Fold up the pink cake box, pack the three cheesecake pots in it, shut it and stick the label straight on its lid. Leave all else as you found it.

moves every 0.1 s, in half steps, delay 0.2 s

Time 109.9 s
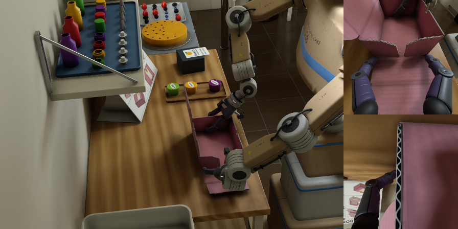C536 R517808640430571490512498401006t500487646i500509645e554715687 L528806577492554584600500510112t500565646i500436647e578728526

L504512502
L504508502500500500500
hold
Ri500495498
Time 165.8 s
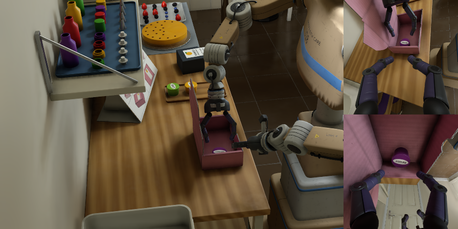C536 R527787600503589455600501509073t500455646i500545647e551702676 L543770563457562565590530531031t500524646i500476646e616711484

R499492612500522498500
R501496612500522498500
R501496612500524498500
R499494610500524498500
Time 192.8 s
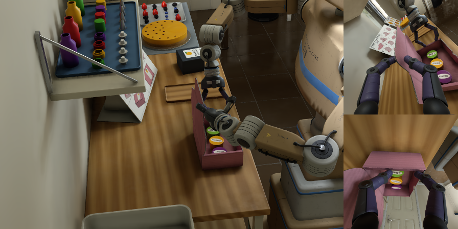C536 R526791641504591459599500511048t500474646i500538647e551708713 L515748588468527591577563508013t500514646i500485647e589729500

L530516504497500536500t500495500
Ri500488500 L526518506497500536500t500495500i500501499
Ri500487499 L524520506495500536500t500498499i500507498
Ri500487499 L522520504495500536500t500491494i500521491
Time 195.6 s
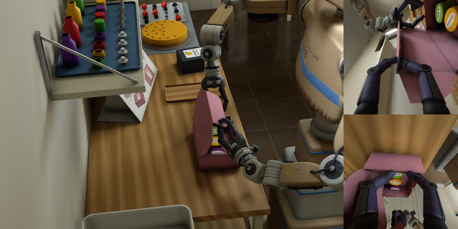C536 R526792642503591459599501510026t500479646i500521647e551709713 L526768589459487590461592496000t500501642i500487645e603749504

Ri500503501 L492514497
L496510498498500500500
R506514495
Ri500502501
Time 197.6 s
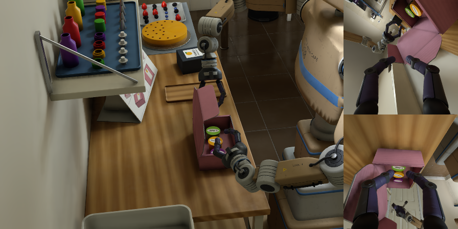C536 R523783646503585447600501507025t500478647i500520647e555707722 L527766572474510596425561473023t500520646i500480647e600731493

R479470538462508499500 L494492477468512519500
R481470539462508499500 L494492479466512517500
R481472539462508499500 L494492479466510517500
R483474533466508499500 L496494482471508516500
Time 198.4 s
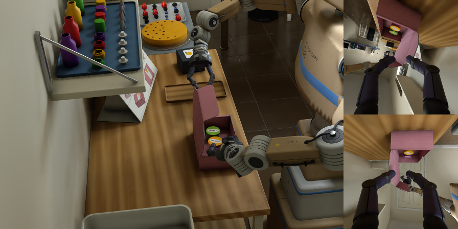C536 R513771660497549413600500497023t500480646i500520647e568716740 L523766563479545587409524466023t500520646i500480647e594714491

R458492476490500501500 L463512511498512528500
R475504468 L470514524498508522500
R491512461 L481518537499504514500
R499512466 L489516537
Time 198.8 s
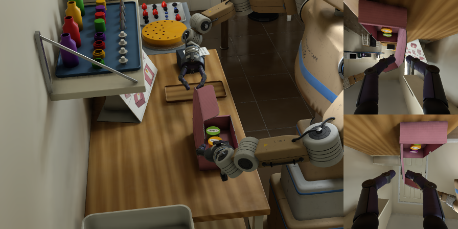C536 R505770656497543410600500497023t500480646i500520647e563717734 L515769564479543588403505475023t500520646i500480647e587715496

R502508474 L496512530
R503504486 L501506518
hold
hold
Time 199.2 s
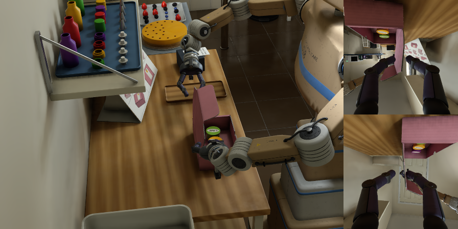C536 R504773649497542410600500497023t500480646i500520647e561720729 L512773572479542588403501476023t500520646i500480647e583718500

hold
R504496500
hold
hold
L504498498
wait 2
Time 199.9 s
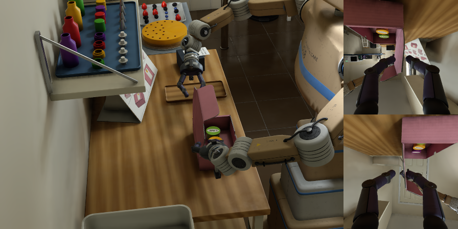C536 R504773649497543410600500497023t500480646i500520647e561720729 L512772572478542588403501476023t500520646i500480647e583718500

Rt500503500i500496500 Lt500497500i500502500
R504498500t500506500i500494500 Lt500495500i500505500
R506498500500502500500t500506500i500494500 Lt500495500i500505500
Rt500506499i500493499 L502498498t500495500i500505500
Rt500506499i500493499 Lt500495500i500505500
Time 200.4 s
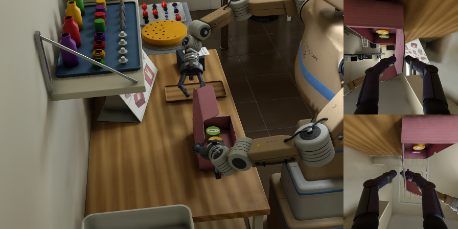C536 R504773649497543410600500496016t500484646i500516647e561720729 L513773572478542588403501476017t500516646i500483647e583718500

R504498500t500505500i500499499 L504498500500502500500t500494500i500505500
R504498500500502500500t500504500 L504498500t500499500i500505500
R506496500t500504500 Li500505500
Rt500501500i500498500 Li500505500
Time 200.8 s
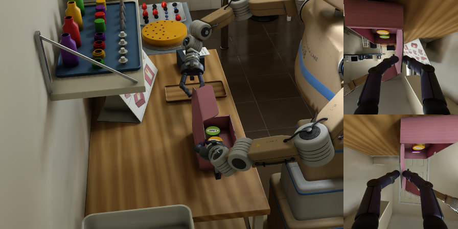C536 R505773649496543410600500496005t500491646i500512647e561720730 L513773571479542588403501476005t500511646i500489647e583718500

Rt500506497i500487496 Li500505500
R506498500498502500500t500515491i500474487 Lt500491496i500510495
Rt500504499i500495498 Lt500480490i500524485
Rt500513493i500481490 Lt500471484i500535474
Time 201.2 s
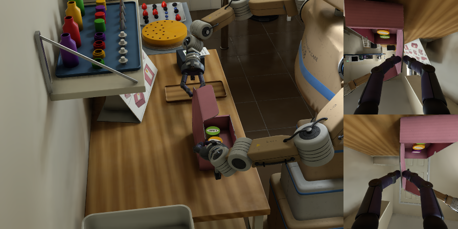C536 R505773649495542410600500495000t500494645i500509646e562721731 L513773571479542588403501476002t500512646i500494647e583718500

R504498502t500523486i500468479 Lt500472483i500536472
R506498500502502500500t500526483i500463474
hold
hold
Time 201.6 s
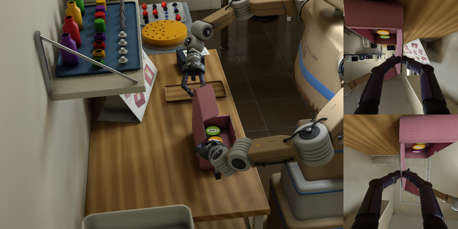C536 R505773649495542409600500494000t500495644i500509645e562721731 L513773571479542588403501477000t500508645i500495645e583718501

R504498502
R506498502500502500500
hold
R506498502
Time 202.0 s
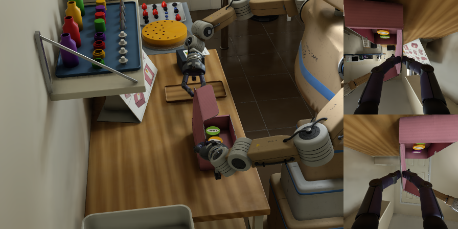C536 R506773649494543410600500493000t500496644i500508645e563721732 L513773571479542588403501477000t500508645i500495645e583718501

hold
R506498500500502500500
hold
R506498502
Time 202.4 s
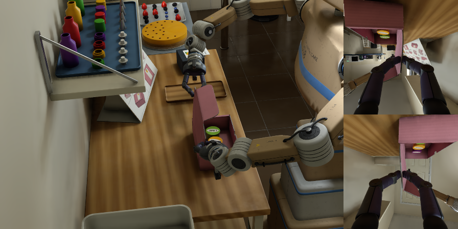C536 R506773649493543410600500492000t500496644i500508645e564722733 L513773571479542588403501477000t500508645i500495645e583718501

R506498502500502500500
hold
R506498500
hold
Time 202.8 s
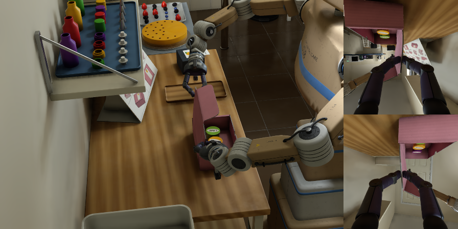C536 R507773649492543410600500491000t500496644i500508645e564722734 L513773572479542588403501477000t500508645i500495645e583718501

R506498500500502500500
hold
hold
R506498500
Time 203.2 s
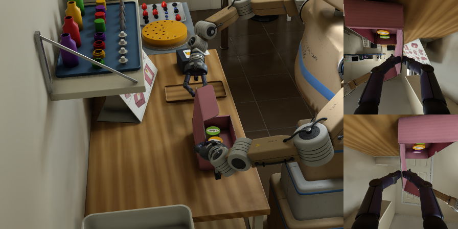C536 R507773649491542410599500490000t500496644i500508645e565722734 L513773571479542588403501477000t500508645i500495645e583718501

R508498501500502500500 L504496500500498500500
R516500497500510500500 L514498505500490500500
R527502492500520500500 L525500510500480500500e530506472
R533502487500528500500 L531500519500472500500
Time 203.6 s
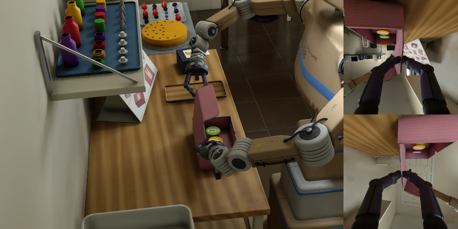C536 R508773649489543410599500488000t500496644i500508645e566722735 L513773572478543588403501475000t500508645i500495645e583718500

R532500481498532500500 L528500524500466500500
R530500476498534500500 L528500528500464500500
R530500474498536500500e523518512 L527500532502464500500
R530502472498538500500t500523486 L527502536502466500500
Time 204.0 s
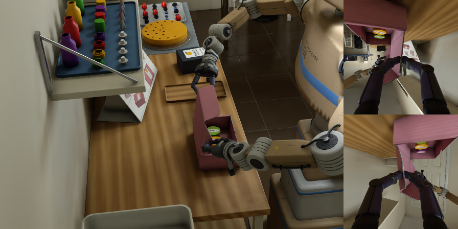C536 R513774647470543415594500467000t500496643i500509645e574726743 L518774574459544580411500454000t500508645i500495645e593720493

R533506469498536502500 L529504539500466500500
R533508465498536502500t500522487i500462473 L529506541500464502500t500475486
R535512465498534500500 L527510540502466502500
R535522469500526500500i500461471 L529518535502474500500
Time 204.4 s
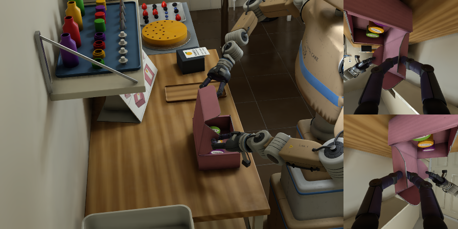C536 R518775643447542427581500442000t500497643i500510646e579731744 L523775579438544565427500431000t500507644i500494646e598724491

R536532473500516500500 L532528529502484500500
R538544481500508498500t500523486i500461472 L534540523500494500500
R533548487 L531544515t500477487i500540470
R527546490 L525542512
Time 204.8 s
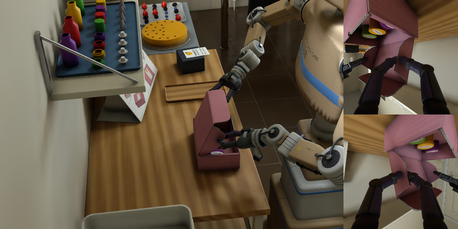C536 R525780639433542438568500427000t500497643i500511647e583742739 L528780584426543553442500419000t500506644i500492647e600734495

R521538492 L519534512502504498500i500541468
R513526491 L513520509
R509512491
L505500510
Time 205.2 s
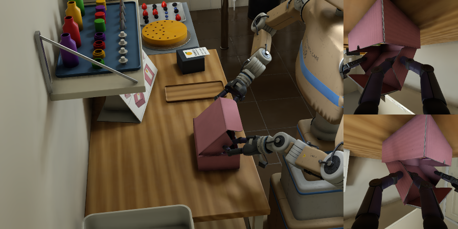C536 R529788639433542439567500426000t500498642i500512647e587748738 L532788584426543552443500418000t500506643i500492648e603740496

Lt500478488i500542466
hold
Rt500518490i500464476 Lt500487494i500528483
Rt500513494i500471483 Lt500498499i500505498
Rt500510496i500476487 Lt500502500i500498500
Rt500507498i500480490 Lt500504500i500496500
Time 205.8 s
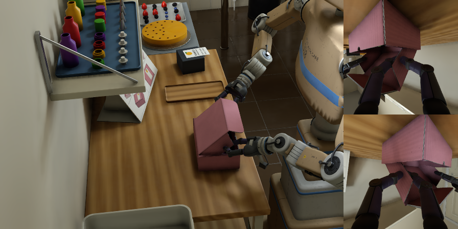C536 R529788639432542439567500426000t500498642i500512647e588749737 L533788584426543552443500418000t500506643i500492648e604741497

Rt500506498i500483491 Lt500508501i500490499
Rt500505499i500484492 L502498502t500524502i500478498
Rt500505499i500486493 Lt500534501i500475498
Rt500504499 Lt500535499i500482499
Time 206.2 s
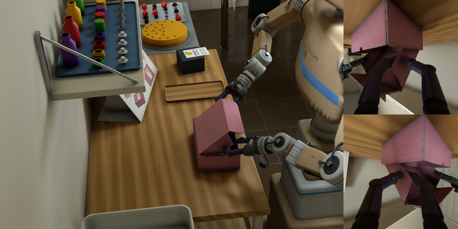C536 R529788639433542439567500426000t500497643i500512648e588749737 L533788585427543553441500419007t500511644i500487648e603741497

Ri500487494 Lt500512500
Rt500503499 Lt500496501
Ri500488494 Lt500490501
hold
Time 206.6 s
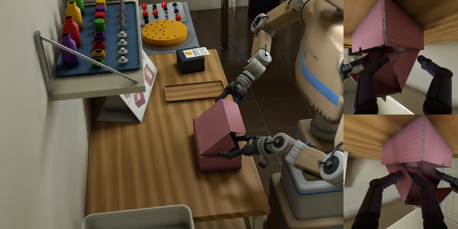C536 R529788639434542438568500427000t500497644i500512648e587749737 L533788585427543553441501419066t500547645i500464646e603741497

hold
hold
hold
Ri500489495
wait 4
L508496497
L525494494
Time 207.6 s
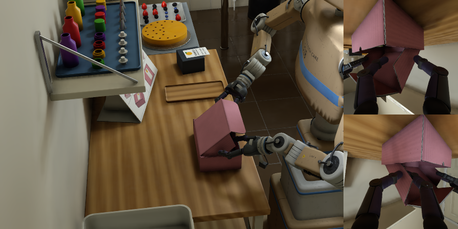C536 R529788638434542438568500427000t500497644i500512648e587749737 L533788585427543554441500419057t500537646i500464646e603741497

L537492487e517490485
L540488475
L533480463498504500500
L518460449492514495500
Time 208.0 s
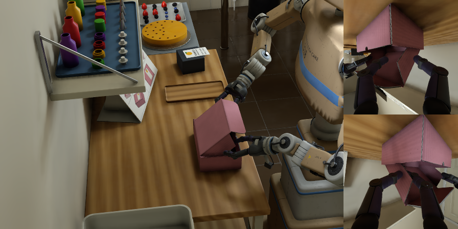C536 R529788638434542438568500427000t500497644i500513648e587748737 L538787583427543553441500419057t500537646i500464646e606740495

L502438454487526489500
L488420477482538480500
L478414502476546476500
L474424526472546472500
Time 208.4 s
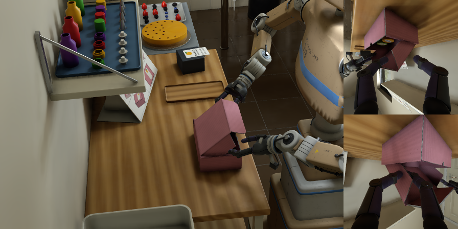C536 R529788638434542438568500427000t500497644i500513648e587748737 L541778574437550560430498428057t500537646i500463646e611725486

L475438554472542470500
L481462583474534472500
L485484603478528476500e369454610
L489494611480524478500
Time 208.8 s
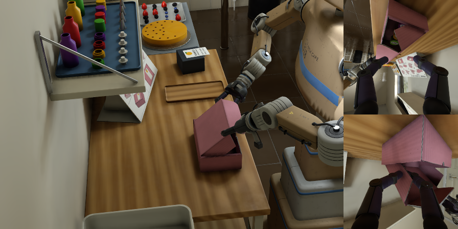C536 R529789638434542438568500427000t500497644i500513648e587748737 L537764582469571564411503454057t500537646i500463646e593710491

L491498606482522480500
L492498602484520481500
L493504584487516485500
L497518556493510491500
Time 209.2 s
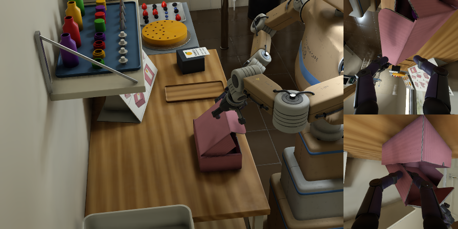C536 R529789638434542438568500427000t500497644i500513648e587749737 L534764605493582556406513469057t500537646i500463646e569701516

L499530534496506496500
L499534518
L499528508
L502514502
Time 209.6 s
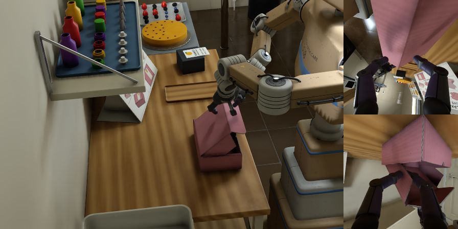C536 R529789638434542438568500427000t500497644i500513648e587749737 L533769617503586552405519476057t500537646i500463646e561700535

hold
L502498498
R502500498
hold
hold
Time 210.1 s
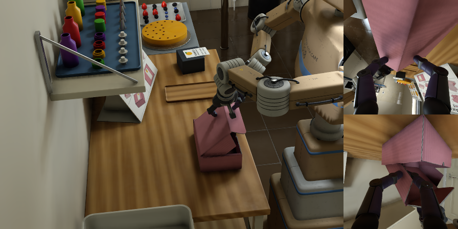C536 R529789638434542438569500427000t500497644i500513648e587749737 L533772618503585552405518475057t500537646i500463646e561703536

hold
L502498496i500501500
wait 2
Ri500490496
Rt500501499i500496498
Rt500499500i500501500
Rt500497500i500502500
Rt500495501i500504500
Rt500486501i500509499
R502496498t500486502i500507499
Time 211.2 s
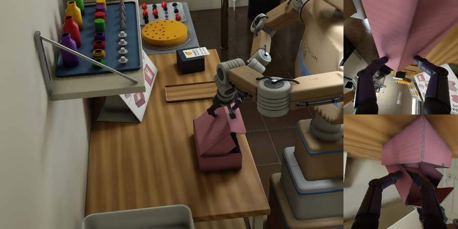C536 R529789638434542438569500427003t500496643i500515648e587749737 L533773617503585552405518475058t500537646i500463646e561703536

Ri500503499
Ri500499499 Li500502500
hold
hold
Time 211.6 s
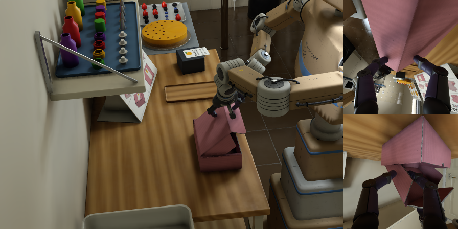C536 R529789638434542438569500427024t500481645i500521647e587749737 L533773617503585552405518475057t500537646i500463646e561703536

Ri500499500
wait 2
R504498500
R514496503
R526494506
R531492515502492500500
R530490525504482498500
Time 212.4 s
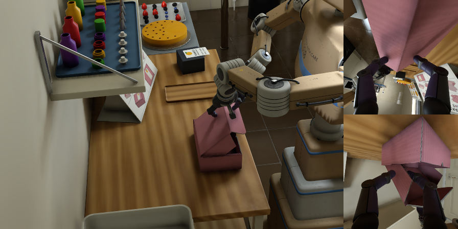C536 R530789639434542437569500428023t500480646i500519646e588749738 L533773617503585552405518475057t500537646i500463647e561703536

R514488529513466493500
R492488529523450488500
R477494516538446481500e418406495
R468496497554446478500
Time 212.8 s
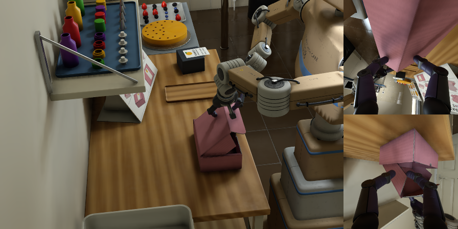C536 R536787643445546431578502438023t500480646i500520647e588740745 L533772617503585552405518475056t500537646i500464647e561703536

R465496485562446479500
R466494479564446481500
R474496478561454485500
R482504476557462489500
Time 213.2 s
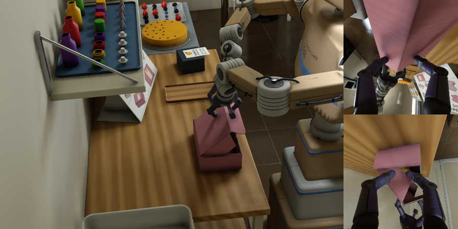C536 R530788644480575437597505475023t500480646i500520647e567723737 L533773617503585552405518475057t500537646i500464647e561703536

R490510481543474493500
R497512488526486498500 Li500500501
R502514494514494501500
R502514498
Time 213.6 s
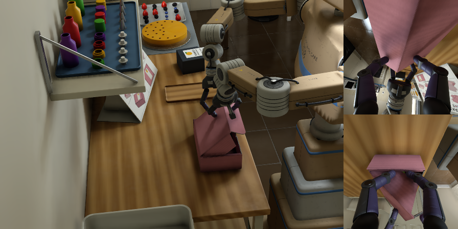C536 R526790640502594467600500504023t500480646i500520647e551712709 L533773617503585552405518475056t500537646i500464647e561703536

R502514500
Rt500502500i500496499 Li500500499
R504514500t500506499i500490498
Rt500510497i500484495 Li500500499
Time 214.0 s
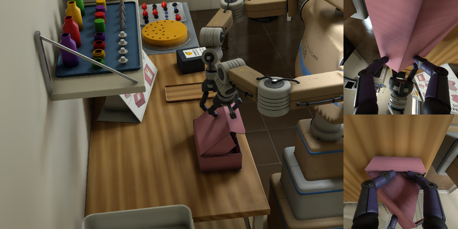C536 R526792639502596472600500507023t500481645i500520646e549711704 L533772617503585552405518475057t500537646i500464647e561703536

Rt500510497i500484495
Rt500496502i500507503 L502504498500498506500
Rt500491504 L498512496499496514500
Rt500489505 L496518496499498516500
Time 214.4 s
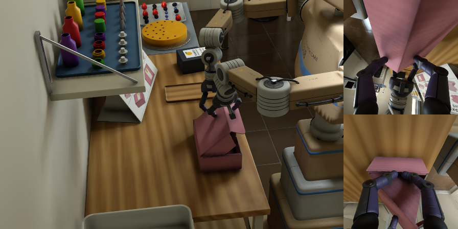C536 R525792640501596472600501507003t500487643i500507642e549711704 L533773617503585552405518475058t500537646i500462647e561703536

Rt500489505i500511504 Li500502500
Rt500488504i500511503
Rt500487505i500512504 Lt500498500i500504500
R500498500500500500500t500486505i500512504 Lt500494500i500509499
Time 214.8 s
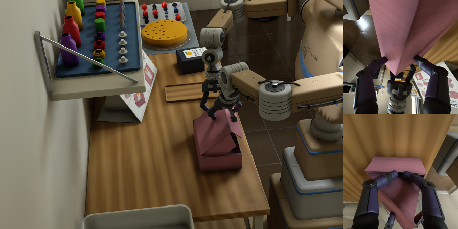C536 R526792640501596472600501507011t500486644i500513644e549711704 L532776617495586551404510474058t500537646i500462646e562705534

Rt500485505i500513504 L502498500
Rt500489503i500509502 Li500510499
Lt500495499i500510499
Rt500493501 Lt500494499
